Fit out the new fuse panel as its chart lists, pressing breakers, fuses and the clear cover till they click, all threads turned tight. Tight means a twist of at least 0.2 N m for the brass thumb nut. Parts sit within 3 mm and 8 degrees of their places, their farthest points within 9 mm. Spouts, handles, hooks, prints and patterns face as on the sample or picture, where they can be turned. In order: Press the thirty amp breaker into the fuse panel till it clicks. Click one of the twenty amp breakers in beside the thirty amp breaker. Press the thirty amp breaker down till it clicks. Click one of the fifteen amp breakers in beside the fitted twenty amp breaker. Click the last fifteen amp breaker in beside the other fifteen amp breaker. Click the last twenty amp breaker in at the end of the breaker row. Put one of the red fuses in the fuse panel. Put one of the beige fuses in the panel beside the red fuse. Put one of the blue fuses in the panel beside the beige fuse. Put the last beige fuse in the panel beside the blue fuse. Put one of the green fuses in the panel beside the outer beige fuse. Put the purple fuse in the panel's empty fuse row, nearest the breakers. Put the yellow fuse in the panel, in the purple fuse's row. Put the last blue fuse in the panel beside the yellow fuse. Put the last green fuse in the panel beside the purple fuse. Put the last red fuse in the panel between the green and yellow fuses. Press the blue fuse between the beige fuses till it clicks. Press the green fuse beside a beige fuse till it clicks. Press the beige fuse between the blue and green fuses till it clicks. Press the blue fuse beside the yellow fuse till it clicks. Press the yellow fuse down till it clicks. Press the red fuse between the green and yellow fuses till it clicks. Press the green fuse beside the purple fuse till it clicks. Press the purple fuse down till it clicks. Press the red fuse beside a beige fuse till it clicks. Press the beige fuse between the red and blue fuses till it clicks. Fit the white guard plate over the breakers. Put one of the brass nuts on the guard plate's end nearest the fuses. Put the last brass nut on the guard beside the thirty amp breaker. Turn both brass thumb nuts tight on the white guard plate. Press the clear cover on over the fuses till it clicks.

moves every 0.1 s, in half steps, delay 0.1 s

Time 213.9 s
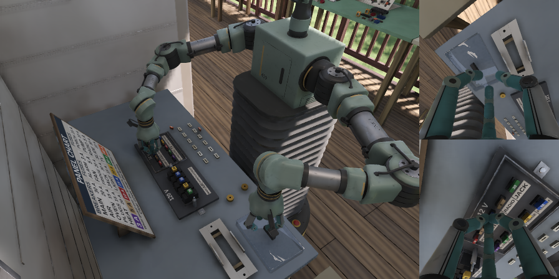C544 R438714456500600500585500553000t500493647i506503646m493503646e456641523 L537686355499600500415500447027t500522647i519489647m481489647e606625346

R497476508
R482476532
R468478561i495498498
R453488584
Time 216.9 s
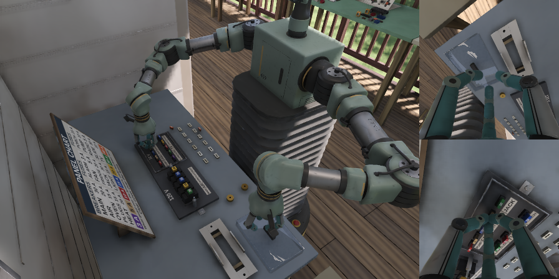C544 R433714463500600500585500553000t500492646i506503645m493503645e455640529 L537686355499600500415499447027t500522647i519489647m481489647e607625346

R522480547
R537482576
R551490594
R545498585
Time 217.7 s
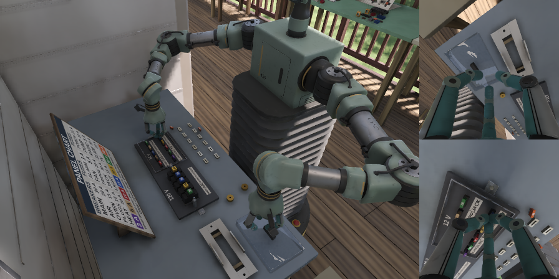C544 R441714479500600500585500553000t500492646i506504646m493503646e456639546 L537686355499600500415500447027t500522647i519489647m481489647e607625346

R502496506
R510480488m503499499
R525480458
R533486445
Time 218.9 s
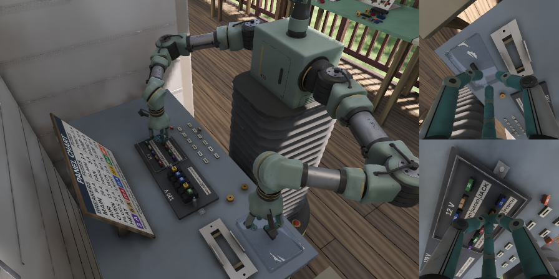C544 R447713471500600500585500552000t500492647i506504646m493504646e455640540 L536686355500600500415500447027t500522647i519489647m481489647e607625346

R529500459
R518514480t500504498
R510530498
R506522504
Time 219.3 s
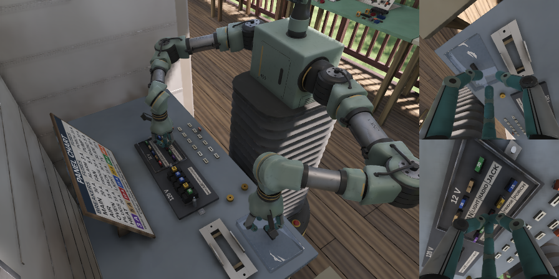C544 R451714464500600500585500552000t500493647i506504646m493504646e455640533 L537686354500600500415500447027t500522647i519489647m481489647e607625346

R501498504
R510482486
R526480456
R533486445
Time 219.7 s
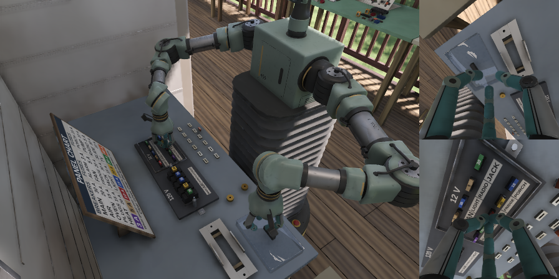C544 R452713463500600500585500552000t500492647i506504646m493504646e455641533 L536686355500600500415500447027t500522647i519489647m481489647e607625346

R527500460
R517514483
R511530500
R507522506
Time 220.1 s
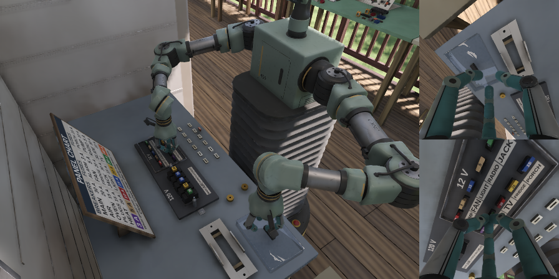C544 R456714456500600500585500553000t500493647i506504646m493504646e455641526 L537686354499600500415500447027t500522647i519489647m481489647e607625346

R502496506
R499482503m503498499
hold
R498484501
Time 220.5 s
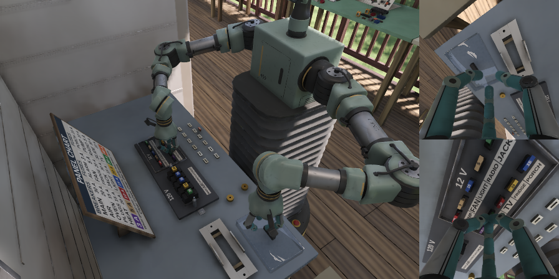C544 R456713456500600500585500553000t500492647i506504646m493504646e456642526 L536686355500600500415500447027t500522647i519489647m481489647e607625346

R501490504
hold
hold
hold
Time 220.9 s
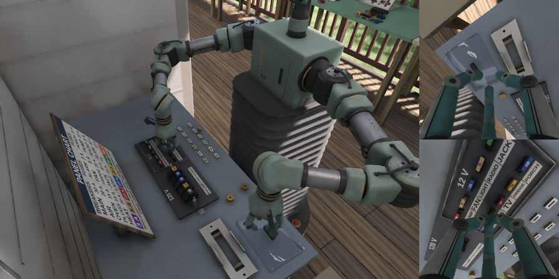C544 R456712456500600500585500553000t500492647i506504646m493503646e455641526 L537686355500600500415500447027t500522647i519489647m481489647e607625346

hold
R517498472i496498498
R533498447
R536502448
R524510467
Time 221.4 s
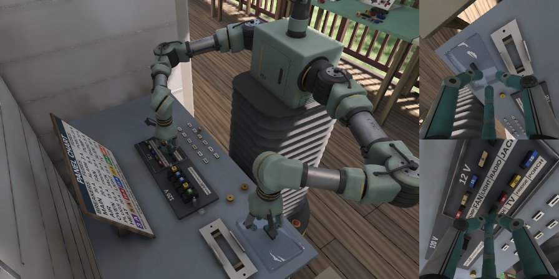C544 R457712453500600500585500553000t500492647i506504646m493503646e456641522 L537686355500600500415500447027t500522647i519489647m481489647e607625346

R514524491i496497498
R508532503m504497498
R502508506
R494486502i497498499
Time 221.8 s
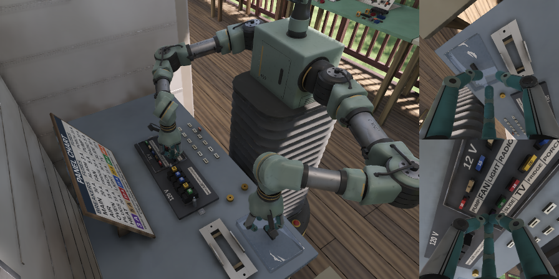C544 R461714448500600500585500553000t500492647i506503645m493503646e457643518 L537686354500600500415500447027t500522647i519489647m481489647e607625346

R472480487
R447480469
R431486458
R428494457
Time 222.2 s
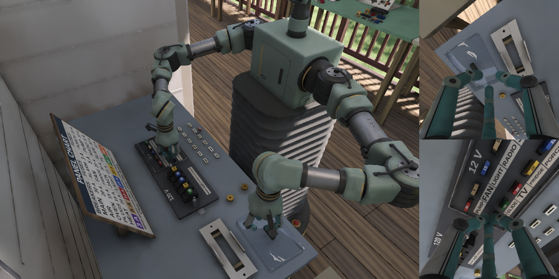C544 R457713447501600500585499553000t500492647i506504646m493503646e457641516 L536686355500600500415500447027t500522647i519489647m481489647e607625346

R447502469
R471512485
R490524497
R502530506
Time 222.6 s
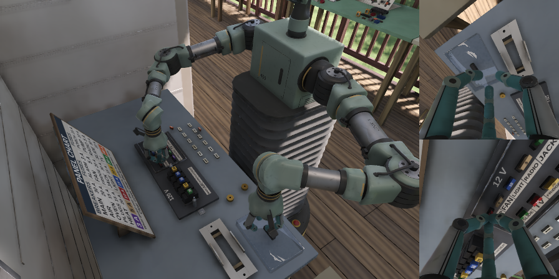C544 R448713440501600500585499553000t500492647i506504646m493503646e458640509 L537686354500600500415500447027t500522647i519489647m481489647e607625346

R502508506
R497486510
R480480531m503498499
R465482554
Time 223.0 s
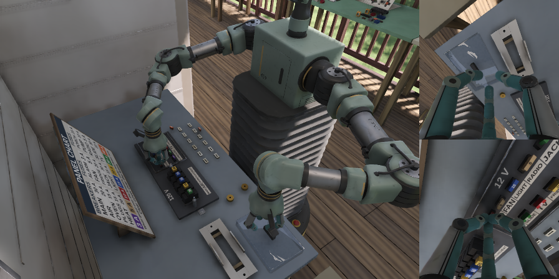C544 R447714441500600500585500553000t500492647i506503646m493502646e458641509 L537686355499600500415499447027t500522647i519489647m481489647e607625346

R469494554
R483508539
R496522519
R504530509
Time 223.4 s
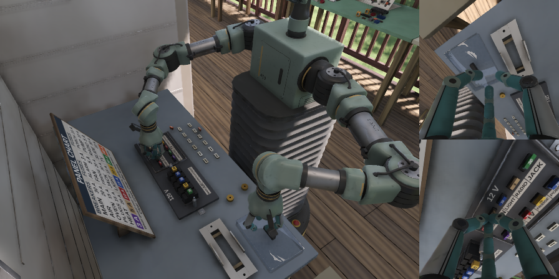C544 R442713448500600500585500553000t500492647i506504646m493503646e456640516 L537686355500600500415500447027t500522647i519489647m481489647e607625346

R503510503
R501488502
R498480501m503499499
hold
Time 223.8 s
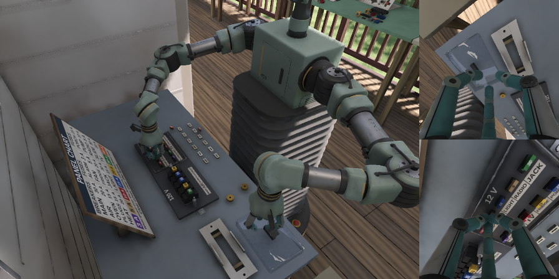C544 R443714448500600500585500553000t500492647i506503646m493502646e457641516 L537686354499600500415500447027t500522647i519489647m481489647e607625346

hold
R503492503
hold
hold
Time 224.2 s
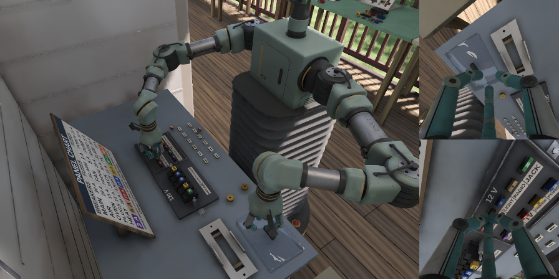C544 R442712448500600500585500553000t500492647i506504646m493503646e456639516 L537686355500600500415500447027t500522647i519489647m481489647e607625346

hold
R501470502 L475516497i499500500m501500500
R500442504 L449538489t500496499i494503498m505503498
R498414511 L416564483t500498500i498501500m501501500
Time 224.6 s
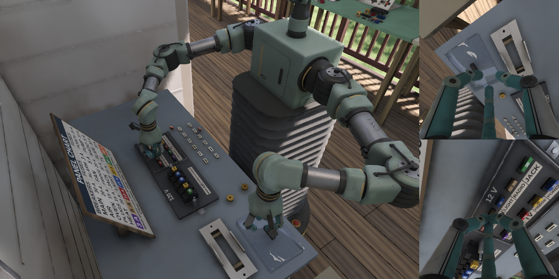C544 R442712448500600500585500553000t500492647i506504646m493503646e456639516 L536687354499600500415500447027t500522647i519489647m482489647e606625346

R495406526 L393582477t500496499i495503498m505503498
R487416561 L379594473t500500501i501499501m499499501
R477434597 L377598474
R470460629 L398590479
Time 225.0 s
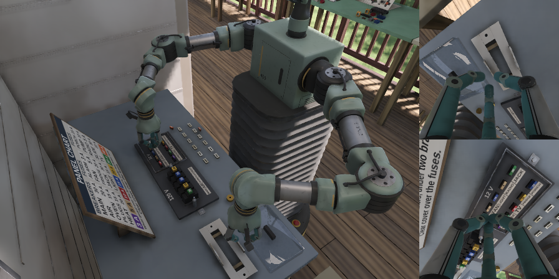C544 R441697453500600500585500553000t500492647i506504646m493503646e454628525 L518701350500600501415500447020t500519646i515491646m485491646e585633347

R469478642e499490627 L424576486t500501500
R473492630i496497498 L456548491e444528515
R480500604 Li501500500
R486498565 L493506498
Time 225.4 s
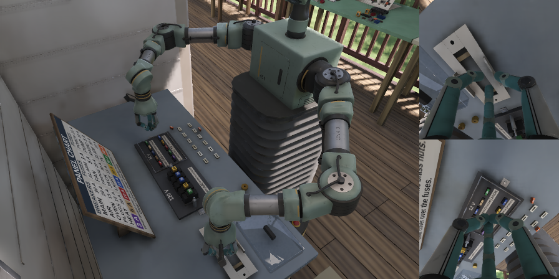C544 R436694472500600500585500553000t500492647i506504646m493503646e454627540 L506712347500600500415501447023t500520647i517490647m483490647e576638349

R494500534
hold
hold
Rm504497498
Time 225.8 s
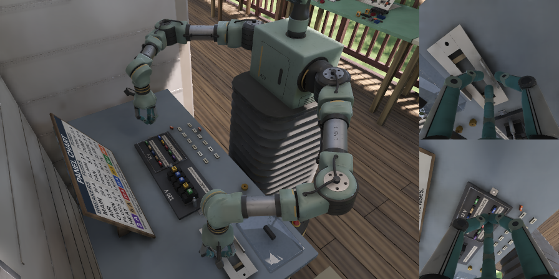C544 R434694480500600500585500553000t500492647i506504646m493503646e455626547 L505713347500600500415500447023t500520647i517490647m483490647e575638349

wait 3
L503496501
R503496501
hold
hold
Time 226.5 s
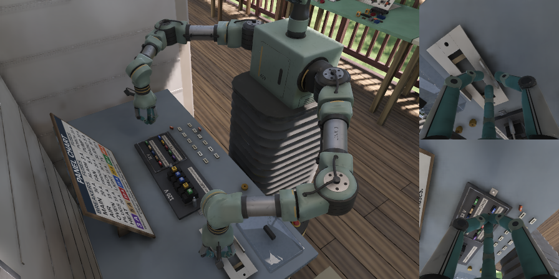C544 R434694480500600500585500553000t500492647i506503646m493503646e455626547 L505713347500600500415500447024t500520647i517490647m483490647e575638349

L501506504
L501514504
L501522504
L501524504
hold
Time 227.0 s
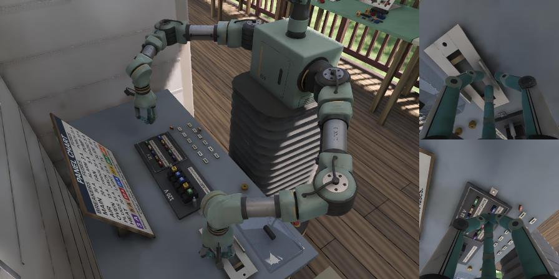C544 R434694480500600500585500553000t500492647i506503646m493503646e455626547 L505715347500600500415500447024t500520647i517490647m483490647e574639349

L501508502
hold
hold
hold
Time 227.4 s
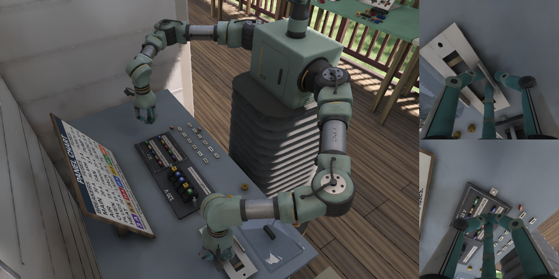C544 R434694480500600500585500553000t500492647i506503646m493503646e455626547 L505718347500600500415500447024t500520647i517490647m483490647e574640350

Lt500496500i495502500m504503500
Lt500495500i495503500m505503500
Lt500495500i495503500
Lt500495500i495503500m505503500
Lt500495500i495503500m505503500
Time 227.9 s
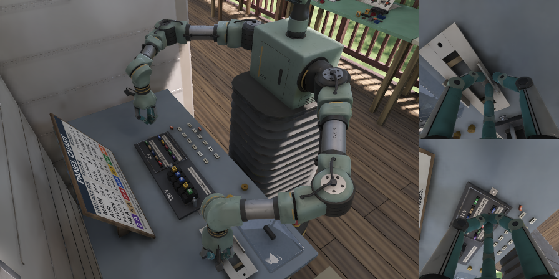C544 R434694480500600500585500553000t500492647i506503646m493503646e455626547 L505718347500600500415500447014t500516647i513492647m487493647e574640350

Lt500495500i494503500m505503500
Lt500495500i494503499m506503499
Lt500500499i499501499m506504499
Lt500492495i490507493m510507493
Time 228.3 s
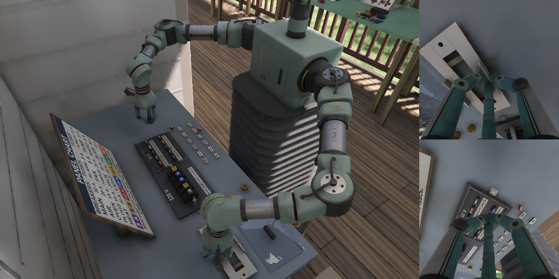C544 R434694480500600500585500553000t500492647i506503646m493503646e455626547 L505718347500600500415500447005t500512648i508494648m491494648e574640350

Lt500484490i481513486m518512486
Lt500477486i474516479m523515479
Li476515481m522515481
Li476514480m523514480
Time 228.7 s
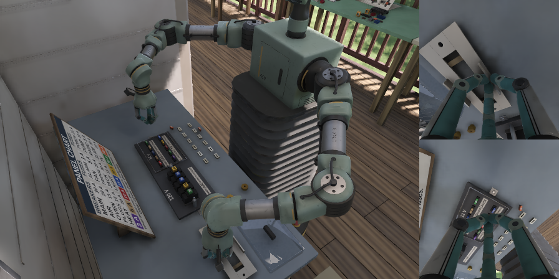C544 R434694480500600500585500553000t500492647i506503646m493503646e455626547 L505718347500600500415500447000t500510646i506496646m495496646e574640350

hold
Lt500479488
hold
L503492501
L503468503t500480488
L501440504
L495410510
L487398522
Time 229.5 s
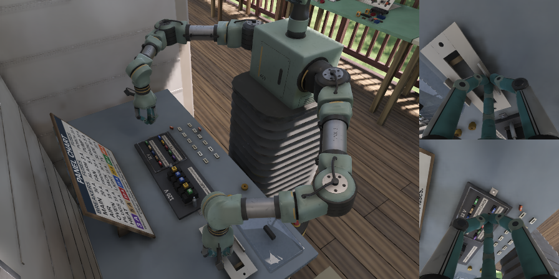C544 R434694480500600500585500553000t500492647i506503646m493503646e455626547 L505715347499600500415499447000t500510646i505496646m495496646e575639349

L467408553
L447430586
L426456616
L417476630
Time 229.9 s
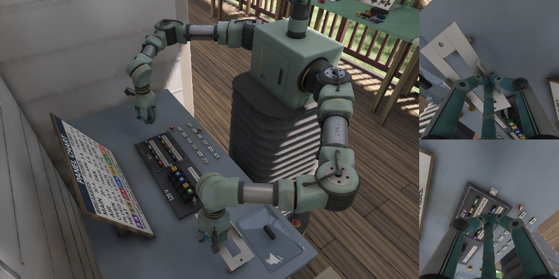C544 R435693480500600500585500553000t500492647i506503646m493503646e455626547 L501701354499600500415499447000t500510646i505496646m495496646e571632349

L411488639
L410494641
L411496643
L411498643
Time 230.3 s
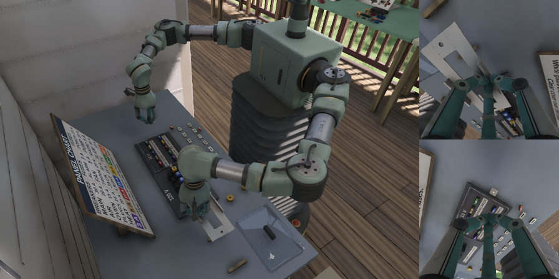C544 R434694480500600500585500553000t500492647i506503646m493503646e455626547 L487698375500600500415499447000t500510646i505496646m495496646e555632355

L412498640
R503498501 L416500633
L431506610
L450514583
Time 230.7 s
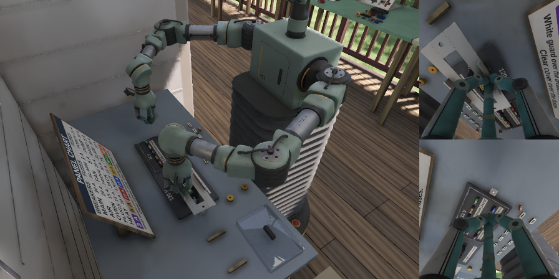C544 R434694480500600500585500553000t500492647i506503646m493503646e455626547 L472698397500600500415500447000t500510646i505496646m495496646e537633368

L474514549
hold
Ri496497498 L498500507
hold
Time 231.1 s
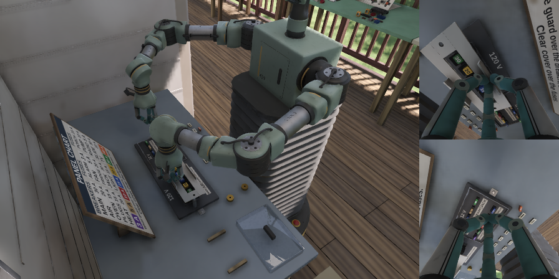C544 R434694480500600500585500553000t500492647i506503646m493503646e455626547 L465701408500600500415500447000t500510646i505496646m495496646e529635376

hold
hold
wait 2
L504496499
L505496496
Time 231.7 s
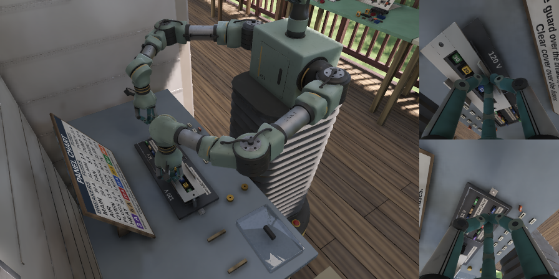C544 R434694480500600500585500553000t500492647i506503646m493503646e455626547 L465701408500600500415500447000t500510646i505496646m495496646e528635376

hold
hold
hold
hold
L503502503497500503500
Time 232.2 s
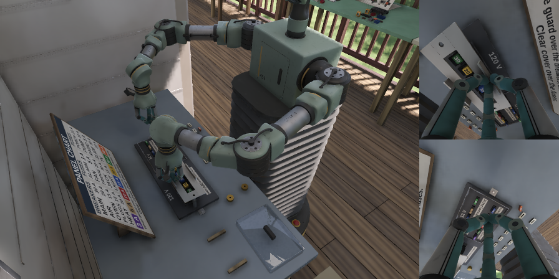C544 R434694480500600500585500553000t500492647i506503646m493503646e455626547 L465701407500600500415500447000t500510646i505496646m495496646e529635376

L506506504494500507500
L506512504493500509500
L505514502495500508500
L505512502
